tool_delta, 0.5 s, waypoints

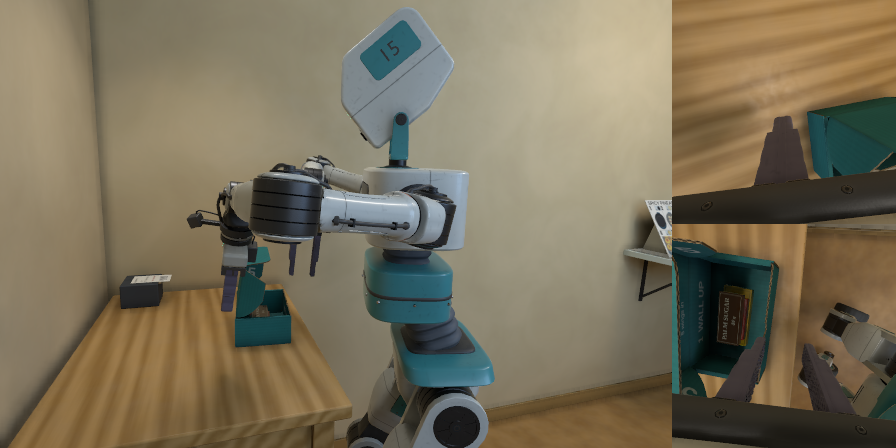R -88 306 1077, -10 100 -1, 97 10 23, 48. L -234 319 837, -20 95 25, -22 -29 93, 0. Base. Camera 468, 0 16 99, 100 -2 0

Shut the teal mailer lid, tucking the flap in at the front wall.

R499515602504500500500 L497500515461493497500 B500500500
